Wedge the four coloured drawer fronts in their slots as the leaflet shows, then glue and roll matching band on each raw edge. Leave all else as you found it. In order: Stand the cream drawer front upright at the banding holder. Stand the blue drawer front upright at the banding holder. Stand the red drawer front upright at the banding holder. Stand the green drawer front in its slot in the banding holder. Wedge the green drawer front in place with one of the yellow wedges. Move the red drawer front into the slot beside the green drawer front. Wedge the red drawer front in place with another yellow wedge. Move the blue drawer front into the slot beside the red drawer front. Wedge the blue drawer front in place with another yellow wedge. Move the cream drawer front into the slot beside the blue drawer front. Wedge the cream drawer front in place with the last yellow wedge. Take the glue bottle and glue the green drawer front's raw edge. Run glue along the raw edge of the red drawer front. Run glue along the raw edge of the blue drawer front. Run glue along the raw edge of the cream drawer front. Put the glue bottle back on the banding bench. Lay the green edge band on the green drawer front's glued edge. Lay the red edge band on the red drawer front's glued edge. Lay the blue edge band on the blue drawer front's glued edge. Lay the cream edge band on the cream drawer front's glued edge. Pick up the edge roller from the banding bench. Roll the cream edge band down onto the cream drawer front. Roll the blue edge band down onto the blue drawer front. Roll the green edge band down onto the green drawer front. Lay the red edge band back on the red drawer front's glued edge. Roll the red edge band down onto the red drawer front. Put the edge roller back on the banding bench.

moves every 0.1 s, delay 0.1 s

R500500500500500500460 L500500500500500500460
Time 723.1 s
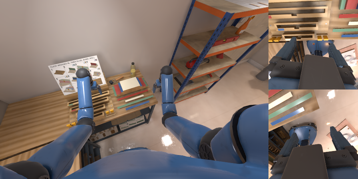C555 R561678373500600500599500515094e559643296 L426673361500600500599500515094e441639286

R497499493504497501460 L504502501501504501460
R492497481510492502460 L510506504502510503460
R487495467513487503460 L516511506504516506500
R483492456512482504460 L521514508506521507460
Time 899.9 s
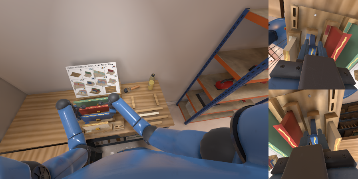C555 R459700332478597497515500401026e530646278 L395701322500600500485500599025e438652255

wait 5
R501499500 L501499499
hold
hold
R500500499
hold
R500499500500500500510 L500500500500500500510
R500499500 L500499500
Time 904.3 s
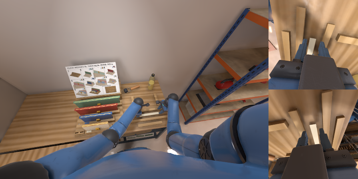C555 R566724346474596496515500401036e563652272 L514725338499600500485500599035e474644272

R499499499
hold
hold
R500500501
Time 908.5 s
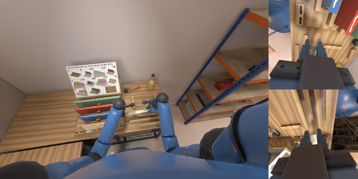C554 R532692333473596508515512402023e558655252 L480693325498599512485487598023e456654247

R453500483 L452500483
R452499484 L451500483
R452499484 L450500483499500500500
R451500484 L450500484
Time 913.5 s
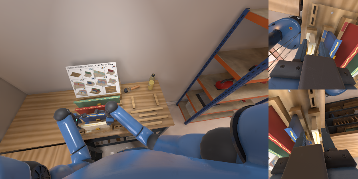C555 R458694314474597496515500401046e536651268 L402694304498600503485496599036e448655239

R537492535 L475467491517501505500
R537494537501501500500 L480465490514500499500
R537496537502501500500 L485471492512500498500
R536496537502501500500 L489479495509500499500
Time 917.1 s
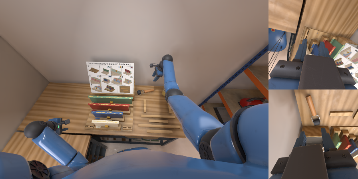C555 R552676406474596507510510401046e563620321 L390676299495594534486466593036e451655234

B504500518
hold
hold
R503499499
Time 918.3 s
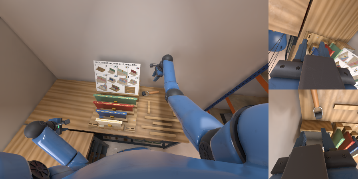C554 R552675407473596507510510401046e562621323 L390676299495594534486466593036e450655236

R499506500e500506500 L499507500e500506500
R499512500e500513500 L499512500e499513500
R500517500e500518500 L500516500e499518501
R500521500e500519500 L500520500e500520500
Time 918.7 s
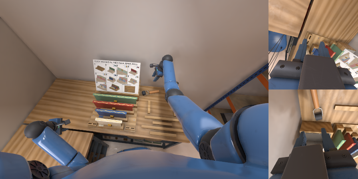C555 R552676406474596507510510401046e563621322 L390676299495594534486466593036e451655236

R501525500e500520500 L501525500e502520499
R500524500e500520500 L501525500e502520499
R500520500e500520500 L500521500e500520500
R500519500e500520500 L499519500e500520500
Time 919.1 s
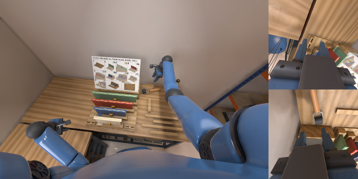C555 R552677406473596507510510401046e562620322 L390678299495594534486466593036e451654235

R500518500e500520500 L499518500e499520501
R500519500e500520500 L500518500e500520500
R500520500e500520500 L501519499e500520500
R500519500e500520500 L501519499e500520500
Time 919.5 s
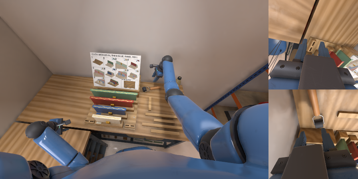C555 R552677407473596507510510401046e563619322 L390678299495594534486466593036e451654235

R500519500e500520500 L500519500e500520500
R500519500e500520500 L499520500e500520500
R500520499e500521500 L500520500e500520500
R500519499e500520500 L500519500e500520500
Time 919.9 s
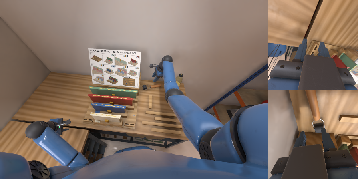C555 R552677407473596507510510401046e562619323 L390678299495594534486466593036e451654235

R500519500e500520500 L500519500e500520500
R500519500e500520500 L500519500e500520500
R500519500e500520500 L500519500e500520500
R500519500e500520500 L500519500e500520500
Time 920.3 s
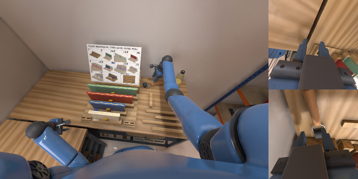C555 R552677406473596507510510401046e562621322 L390678299495594534486466593036e451655235

R500518500e500520500 L500518500e499520501
R500513500e500520500 L500513500e498520502
R500507500e500513500 L500507499e498513501
hold
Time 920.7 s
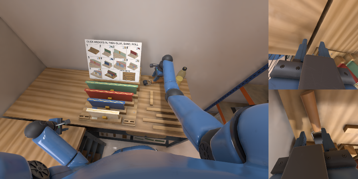C555 R552675406473596507510510401046e562620322 L390676299495594534486466593036e451654235

hold
hold
hold
hold
R498508496500495500500
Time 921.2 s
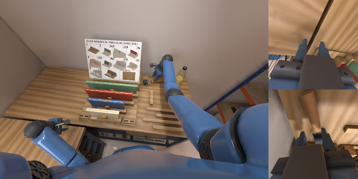C554 R552675407473596507510510401046e562621323 L390676299495594534486466593036e451655236

R497516493500491500500
R497524495500494500500 L500500500
R499526498500498500460
R500518500500500500460
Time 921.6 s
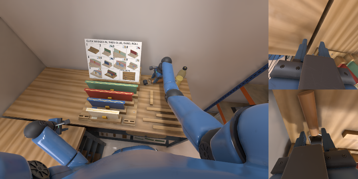C555 R551682405473596505518510402046e562621322 L390676299495594534486466593036e451655236

R501508501500500500460
hold
hold
R500499499501500500467
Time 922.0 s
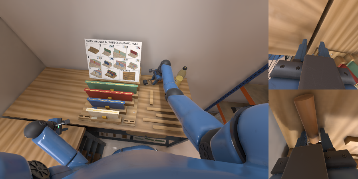C555 R551687405473596504519510402033e562620323 L390676299495594534486466593036e451655236

hold
R500500500500500500500
hold
hold
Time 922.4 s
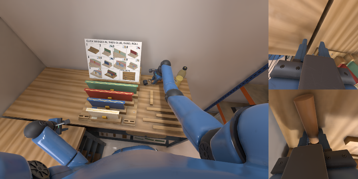C555 R551687405473596505519510402030e562621322 L390676299495594534486466593036e451655236

R499486499502498500500
R498473497505495500500
R495468493510489500500
R493467489515483500500
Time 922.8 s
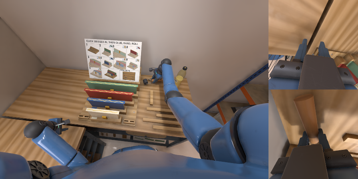C555 R551679404473596509524516404030e562627317 L390676299495594534486466593036e451655235

R492468487518480501500
R491471487519479501500
R490472488519480500500
R488472489519480500500
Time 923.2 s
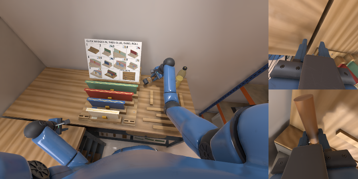C554 R547667399468592524548538421030e561635308 L390676299495594534486466593036e451655236

R486470489519480501500
R483468489519480501500
R479466489519480501500
R476465489519481501500
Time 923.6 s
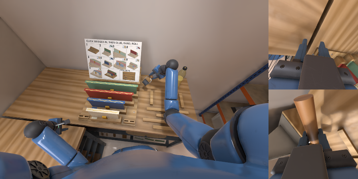C555 R540652393456581540569559458030e561642298 L390676299495594534486466593036e451655236

R473462490520482501500
R471461490520482502500
R468460490520481502500
R466461491521481502500
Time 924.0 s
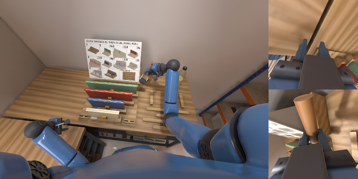C555 R528635389442566548575566499030e559643296 L390676299495594534486466593036e451655236

R464463491521482503500
R462467490520482503500
R462473490520482502500
R462479489520481502500
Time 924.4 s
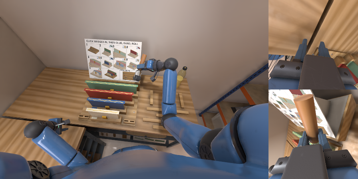C555 R513621385428550548569564535030e557643296 L390676299495594534486466593036e451655236

R461485489520481502500
R461491489520481502500
R461498488520481502500
R460503488519480502500
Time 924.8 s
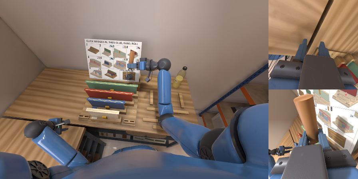C555 R494614380413533537549546575030e552644295 L390676299495594534486466593036e451655236

R460508488519480501500
R461511488520481501500
R461512488520481501500
R462512488519481501500
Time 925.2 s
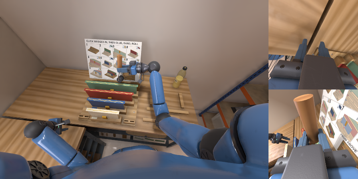C555 R478618375405524520525524594030e548643295 L390676299495594534486466593036e451655236

R469510490515484501500
R479508492511489500500
R490503496506495500500
hold
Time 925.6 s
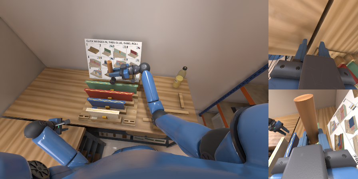C555 R464623371402520501502501600030e543640299 L390676299495594534486466593036e451655236

R501499499
hold
hold
hold
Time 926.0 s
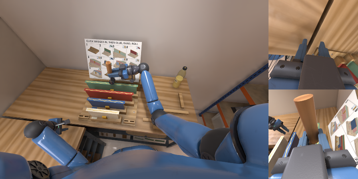C555 R463623371402520501501499600030e543640299 L390676299495594534486466593036e451655236

R500507500
R500513500
R501513499
R503510499
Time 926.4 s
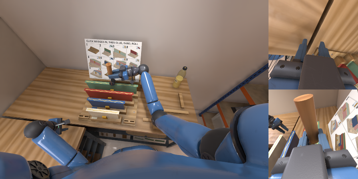C555 R463626371402519501501499600030e543641298 L390676299495594534486466593036e451655236

R502510500
hold
hold
hold
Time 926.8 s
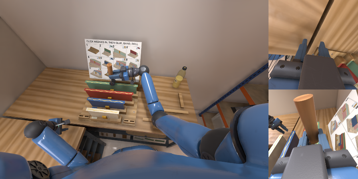C554 R464626371402518501501499600030e543641298 L390676300495594534486466593036e450655236

hold
R502510500
R504507499
R501497496
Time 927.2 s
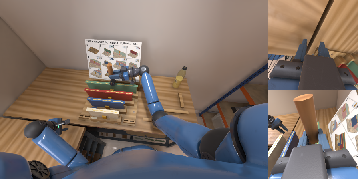C554 R464626371402518501501498600030e544641298 L390676300495594534486466593036e451655236

R495487490
R490485478
R487494468
R486499464
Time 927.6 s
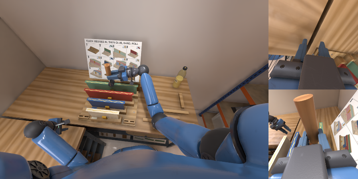C555 R462623363402521501501500600030e543642294 L390676299495594534486466593036e451655235

R487501466
R492507480
R498512495
R501512500
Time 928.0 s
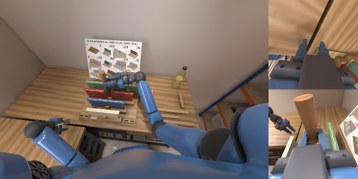C554 R457625352402520501501499600030e543647286 L390676299495594534486466593036e451655236

R503511500
R505509499
R506507498
R500497489
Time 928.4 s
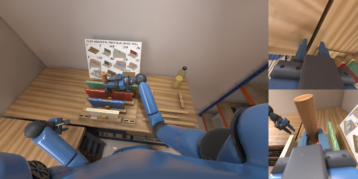C554 R459626352402518501501498600030e544648284 L390676300495594534486466593036e450655236

R493487476
R490487460
R491496452
R495505468
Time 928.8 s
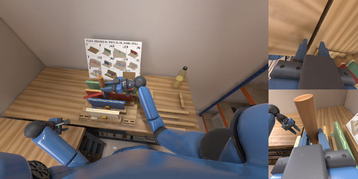C555 R456623338402521501501500600030e545650278 L390676299495594534485466593036e451655235

R500510490
R502512501
R502511502
R504509500
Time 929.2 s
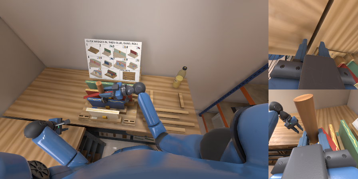C555 R456626334402519501501499600030e547652271 L390676299495594534486466593036e450655236

R506507499
R503497496
R498486491
R498486480
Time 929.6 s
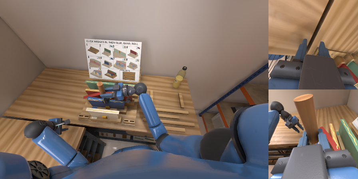C554 R457625332402520501501500600030e548653270 L390676299495594534486466593036e451655236

R500495468500499500500
R501499462
R501501464
R501507478
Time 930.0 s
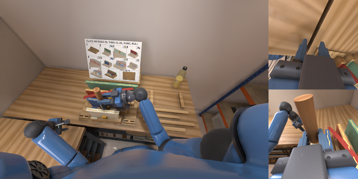C554 R457623318402520500500500600030e550654263 L390676299495594534486466593036e451655236

R500512494
R501512501
R503510501
R505509500
